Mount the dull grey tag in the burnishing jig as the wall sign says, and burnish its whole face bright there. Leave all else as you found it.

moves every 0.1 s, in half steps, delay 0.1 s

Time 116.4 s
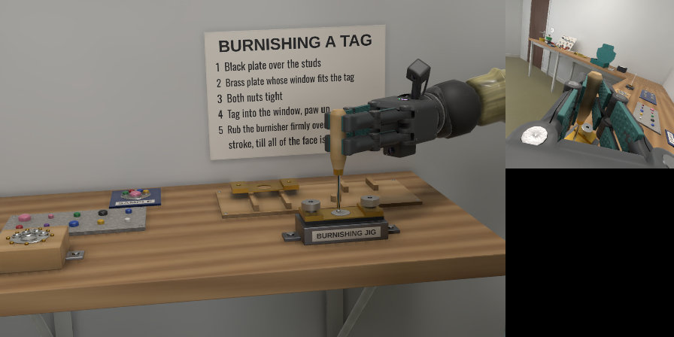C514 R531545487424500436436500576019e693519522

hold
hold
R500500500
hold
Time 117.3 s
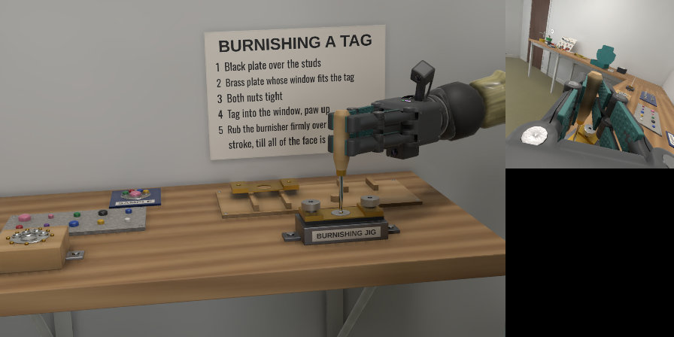C514 R532545485423499436436499577019e694520521

R489504508499500501500
R511504486500502503500
R507504496499502501500
R490504515497500500500
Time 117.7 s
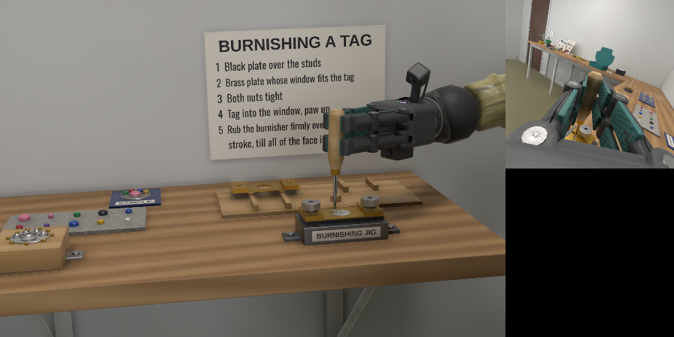C514 R531545487423496436436499577019e693521522

R491502511
R507502493
R516502485
R511502486
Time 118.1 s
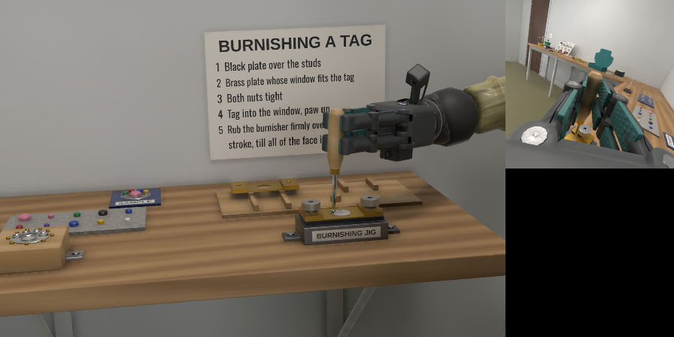C514 R531545488423495436436500577019e693522523

R494502506
R480502522
R489502511
R506502492
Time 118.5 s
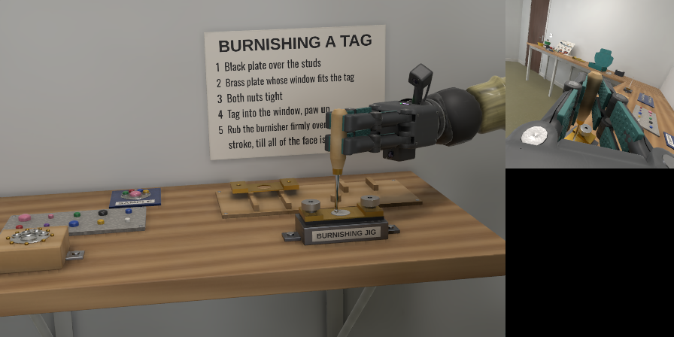C514 R530545488423495436436500577019e692521523

R517504480
R514504483
R494502506
R479502527
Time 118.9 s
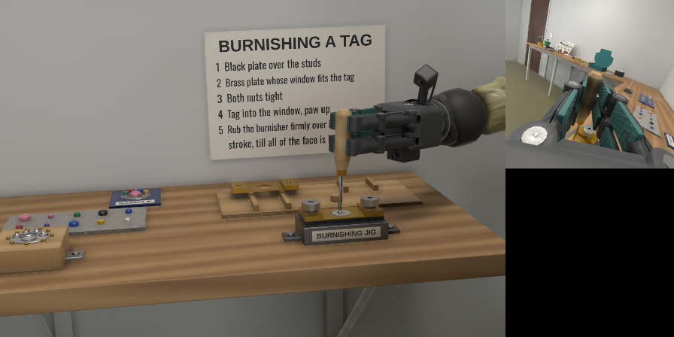C514 R533545486423495436436499577019e695523522

R486502517
R509504492
R521504476
R517504480
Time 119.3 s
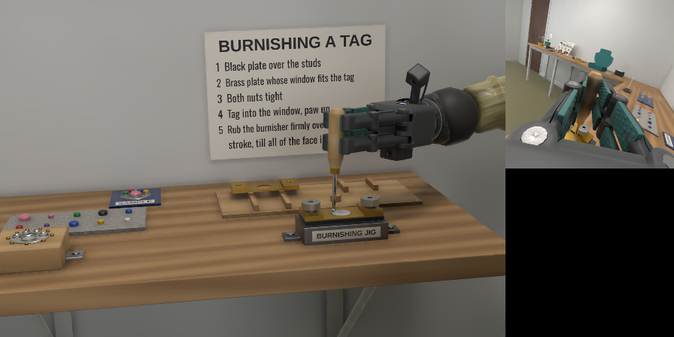C514 R531545488423495436436499577019e693522522

R493502507
R474502531
R484502518
R509504492
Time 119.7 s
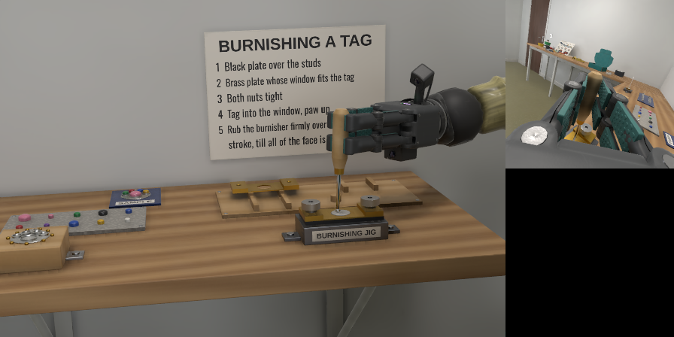C514 R531545489424495436436500577019e693521523

R523504475
R519504479
R494504506e494500503
R474504531e472492514
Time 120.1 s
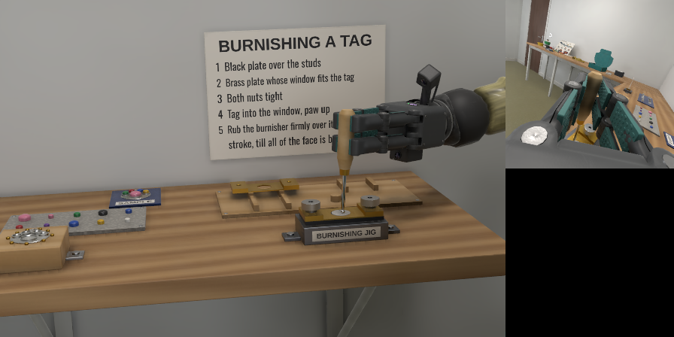C514 R534545486423495436436499577019e696523521

R483504520e483494508
R509504492
R524504473
R520504478
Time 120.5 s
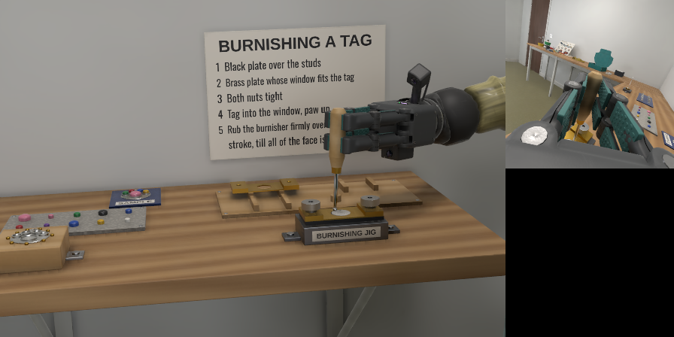C514 R532545489423495436436499577019e694522522

R493504507
R473504532
R483504520
R509504492
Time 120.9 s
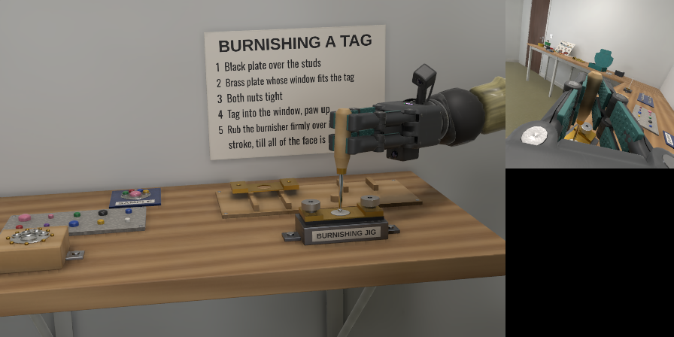C514 R531545490424494436436500577019e693522522

R523504475
R519504479
R494504506
R474504534
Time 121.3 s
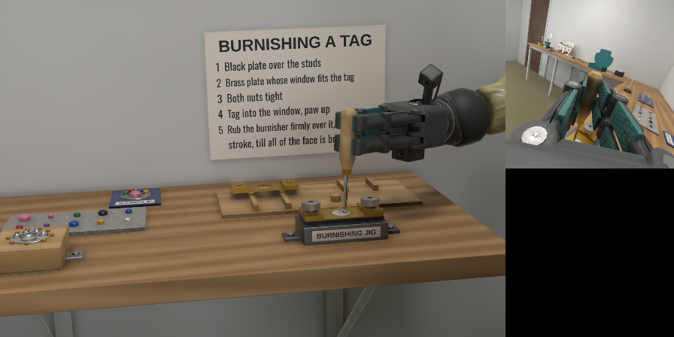C514 R534545487423495436436499577019e697523521

R483504522
R507504490
R523504472
R520504478
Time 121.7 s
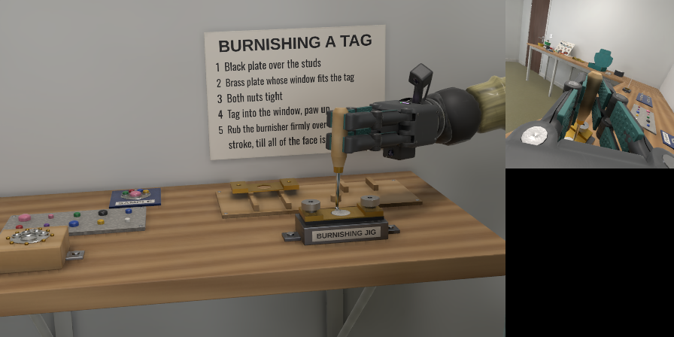C514 R532545490423495436436499577019e695522522

R496504507
R476504532
R483504520
R506504492
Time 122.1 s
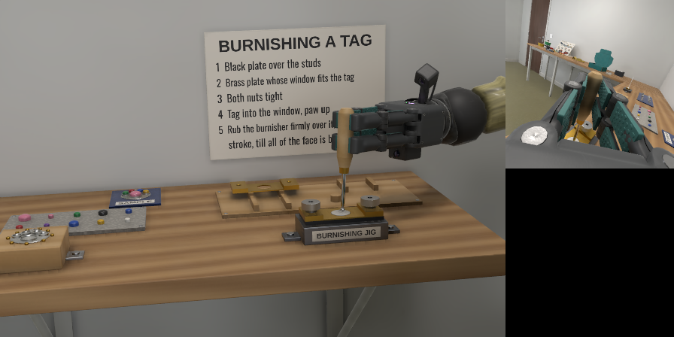C514 R532545490423495436436500577019e694522522

R521504476
R519504479
R496504504
R477504528e472494514
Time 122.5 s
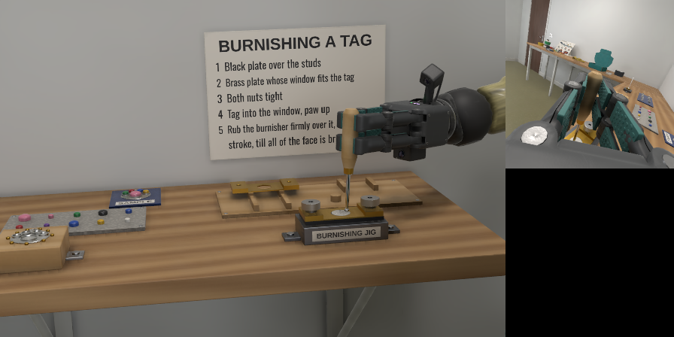C514 R535545488423495436436499577019e698523520

R484504518
R506504494
R519504479
R517504480
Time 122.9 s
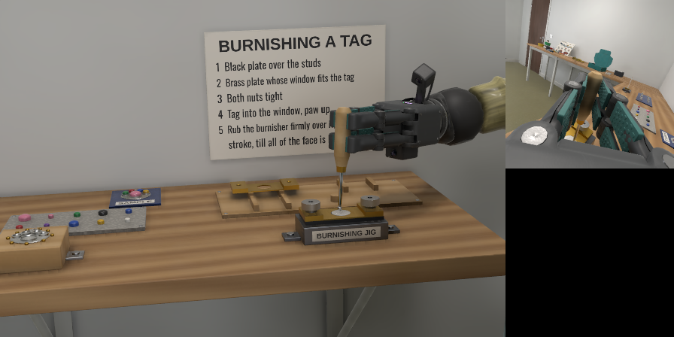C514 R533545490423494436436499577019e696523522

R496504504
R479504524
R484504515
R504504496
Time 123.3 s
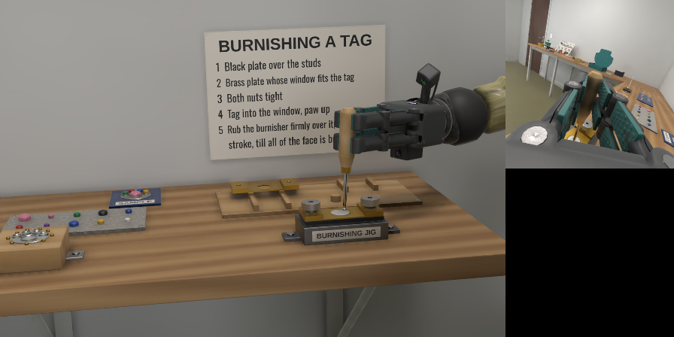C514 R533545490424495436436500577019e695523522

R517504483
R514504483
R496504504
R483504520
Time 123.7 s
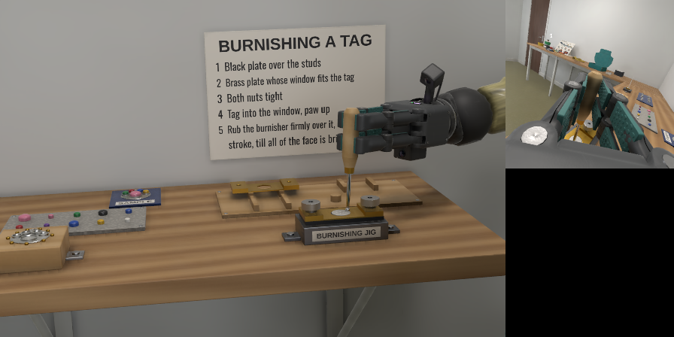C514 R535545489423495436436499577019e698524520

R493504507
R511504486
R511504489
R497504503
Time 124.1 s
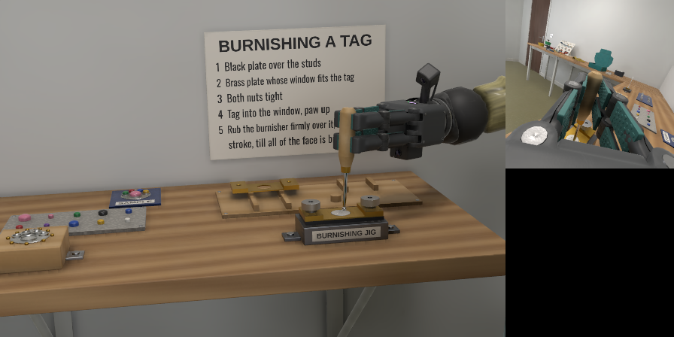C514 R535545489423495436436499577019e697523521

hold
hold
R499504501
hold
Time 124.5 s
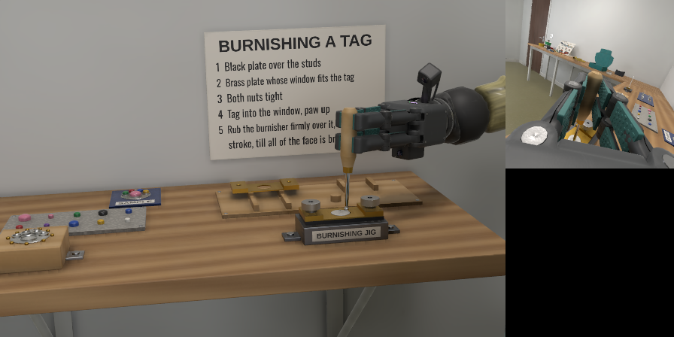C514 R535545490423495436436500577019e697523521

R497504503
R494504508
R490504513
R501504499
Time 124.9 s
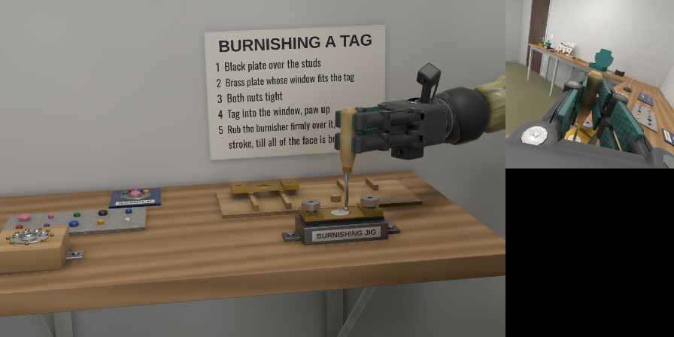C514 R534545490423495436436500577019e696523521

R513504485
R506504494
R490504513
R496504504
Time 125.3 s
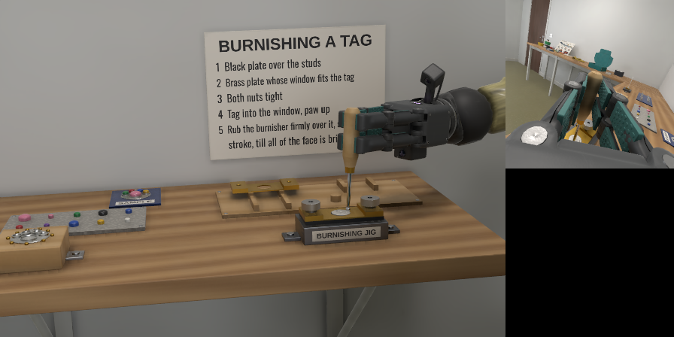C514 R535545490423495436436499577019e697523520

R509504489
R503504497
R487504513
R494504503
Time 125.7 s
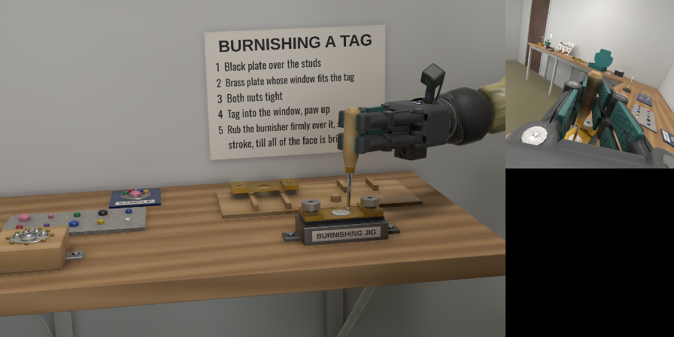C514 R535545490423494436436499577019e697523520

R509504486
R503504494
R487504513
R494504503
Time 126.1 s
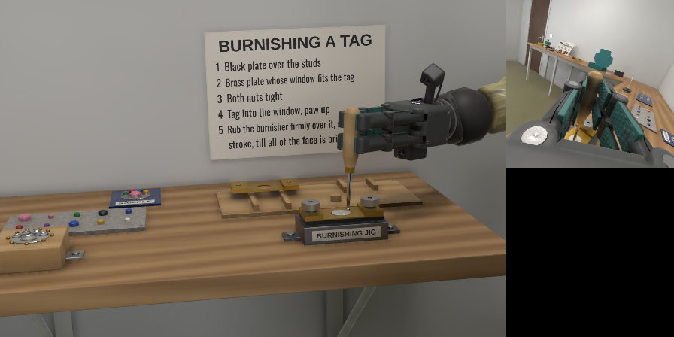C514 R535545490423495436436499577019e697523521

R513504485
R504504496
R484504515e484498510
R491504503
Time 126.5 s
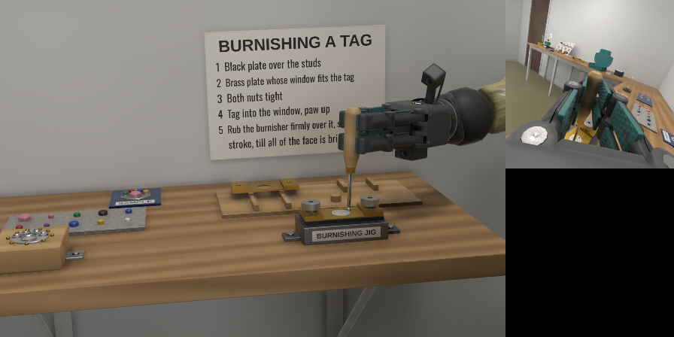C514 R535545490423494436436499577019e697523520

R513504482
R504504493
R483504517
R484504513
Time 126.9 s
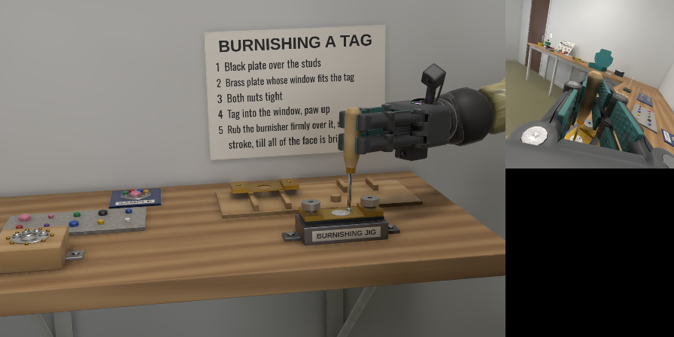C514 R535545489423495436436499577019e697524521

R504504493
R516504479
R513504482
R491504506
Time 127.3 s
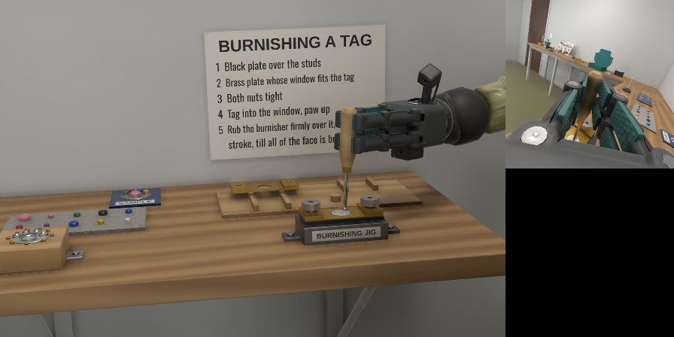C514 R535545489423495436436499577019e697524521

R474504525
R484504513
R506504489
R519504473
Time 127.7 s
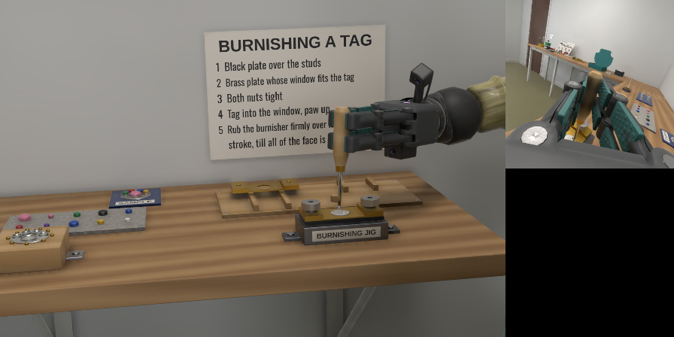C514 R532545491424495436436500577019e695522522

R514504478
R491504506
R471504531
R480504517
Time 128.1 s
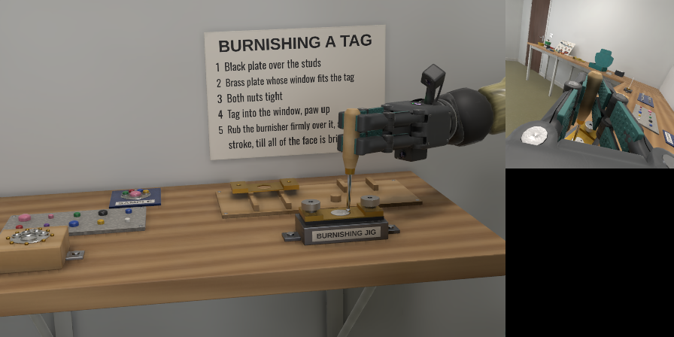C514 R534545489423495436436499577019e697523521

R507504487
R522504471
R517504475
R491504506
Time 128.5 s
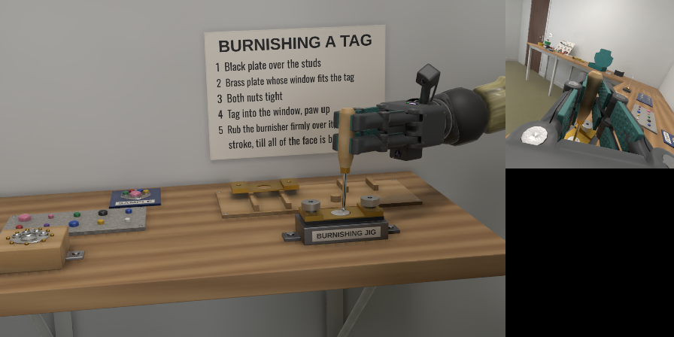C514 R534545488423495436436499577019e697523521

R469504531
R479504518
R504504487
R523504469
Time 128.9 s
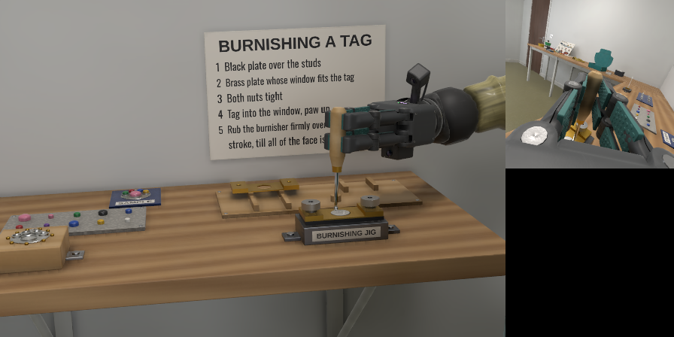C514 R531545491424495436436500576019e693521522

R519504473
R491504506e493500504
R469504534e464492518
R477504520
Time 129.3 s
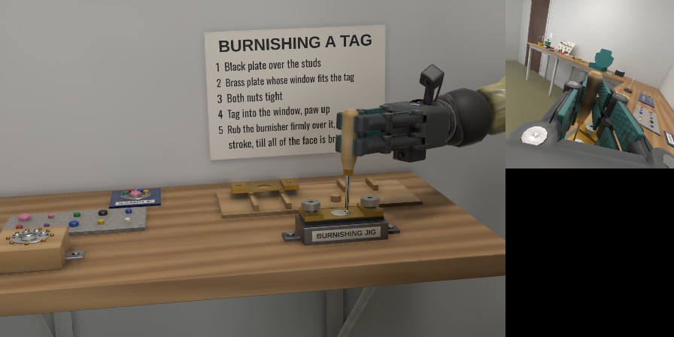C514 R534545488423495436436499577019e696523521

R504504487
R523504469
R519504473
R493504504
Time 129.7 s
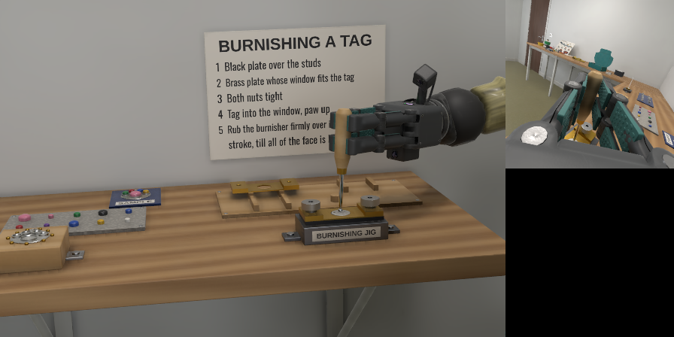C514 R533545488423495436436499577019e696523521

R469504531
R479504518
R504504490
R523504472
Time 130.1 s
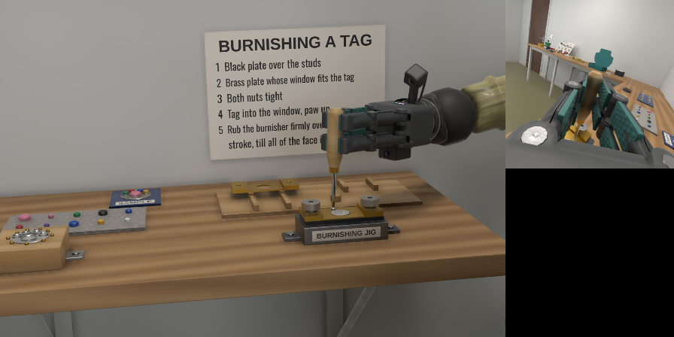C514 R530545490424495436436500576019e692521523

R517504475
R491504503
R471504528
R480504517
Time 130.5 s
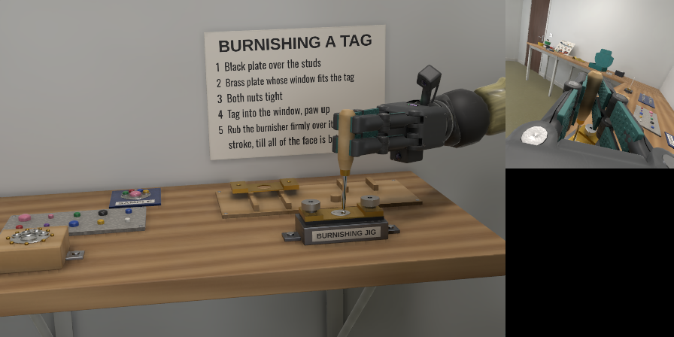C514 R533545487423495436436499577019e695522522

R504504490
R520504475
R516504479
R493504501
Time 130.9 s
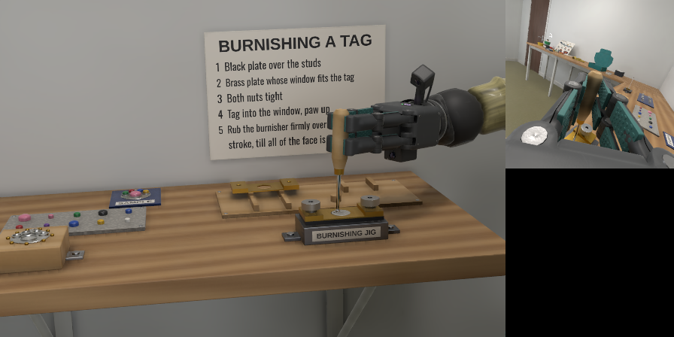C514 R532545487423495436436499577019e694522522

R474504525
R481504515
R503504492
R516504479
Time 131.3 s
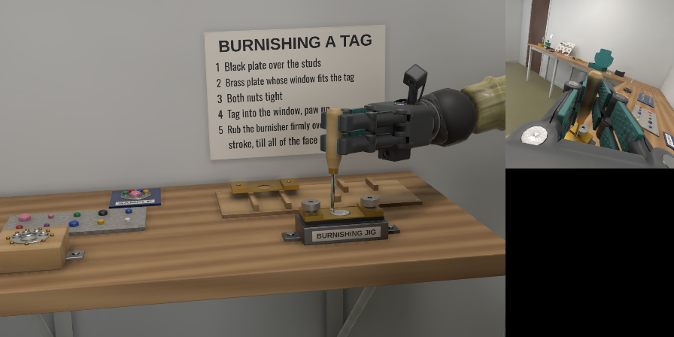C514 R530545489424495436436500576019e692521523

R513504482
R496504501
R481504518
R486504511
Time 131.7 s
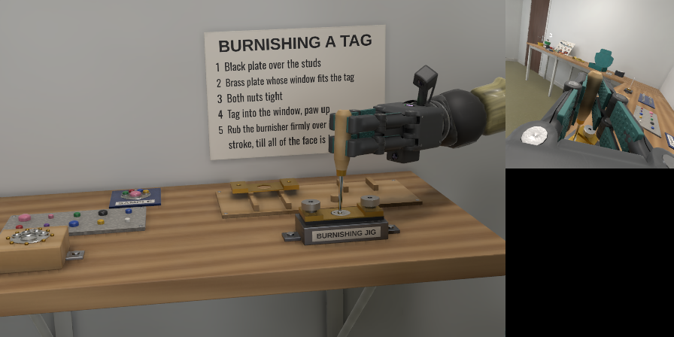C514 R532545487423495436436500577019e694522522

R500504494
R504504490
R501504496
hold
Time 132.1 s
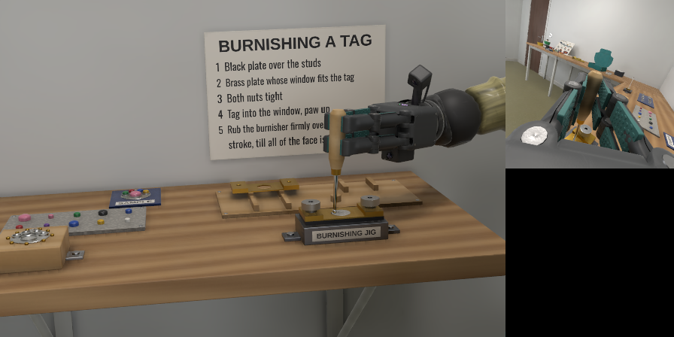C514 R531545487423495436436499577019e692521523

hold
R506504492
R507504487
R497504500
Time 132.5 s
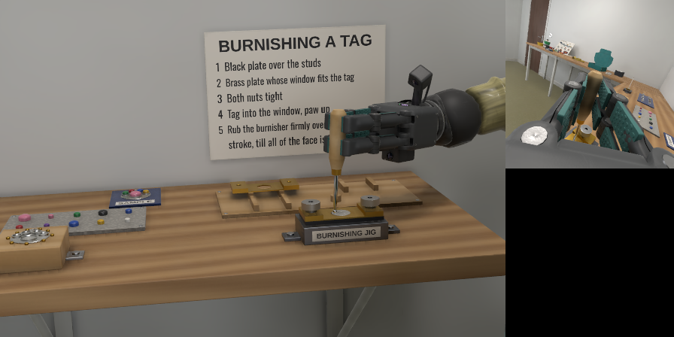C514 R531545487423495436436499577019e693521523

R484504515499498499500
R493504504e494508506
R507504487e511514497
R504504496500502500500e504508499
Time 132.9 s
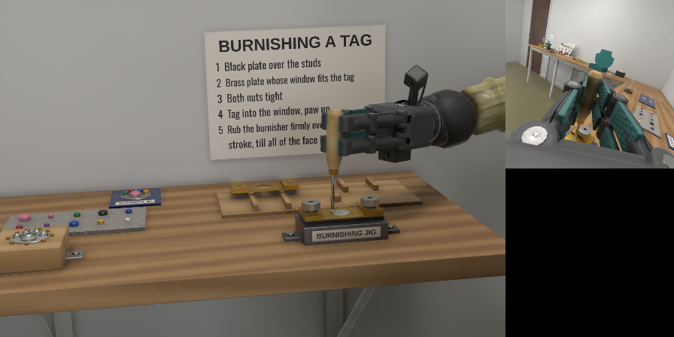C514 R530545488424494435435500576019e692522523

R491504511e491496503
R497504503
R510504487
R503504497
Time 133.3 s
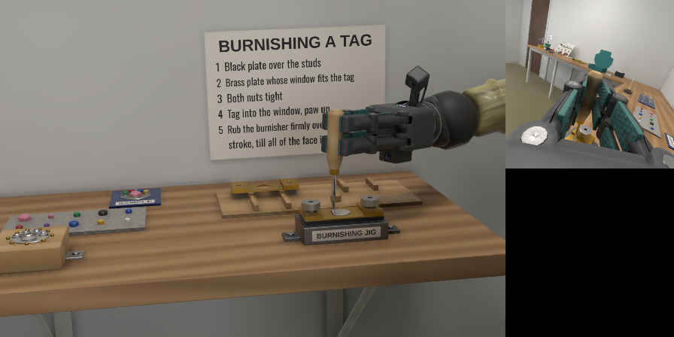C514 R530545487423493436436500577019e692523523

R490504513
R496504501
R511504486
R503504497
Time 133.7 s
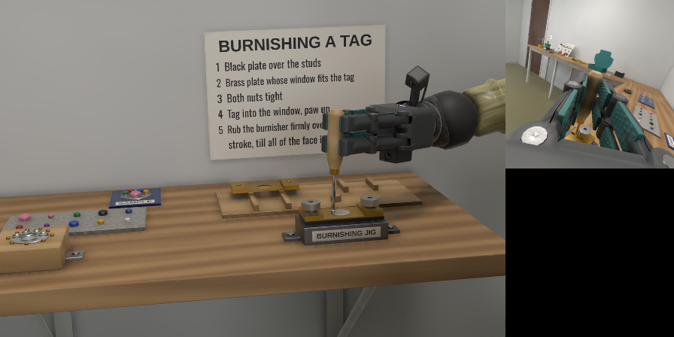C514 R530545487423494436436500577019e692522523

R487504515
R494504503
R511504483
R504504496
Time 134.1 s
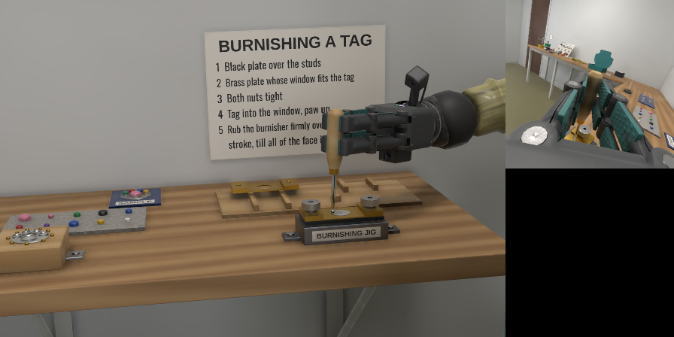C514 R530545488424494436436500577019e692522523

R487504518
R490504513
R506504492
R516504482
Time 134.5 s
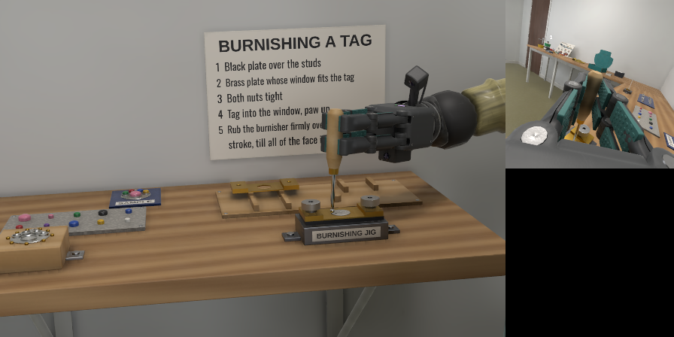C514 R530545488424493436436500577019e692522523

R513504485
R496504507
R479504527
R487504515
